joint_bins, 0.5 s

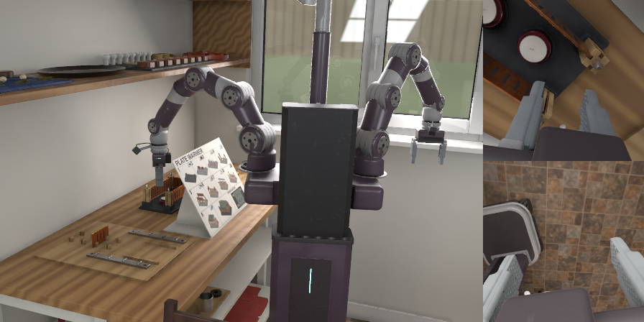R joints 47 18 6 112 0 43 -47, 303 -451 235, 0 0 -100, 0 -100 0, 94. L joints 65 31 29 82 0 38 -142, 241 579 120, 0 0 -100, -97 -22 0, 39. Torso joints 727. Base. Camera -1620 104 717, 96 8 -26, 9 -100 2

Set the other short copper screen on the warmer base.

128 128 128 128 128 128 128 255 183 126 129 129 130 127 138 148 128 128 128 128
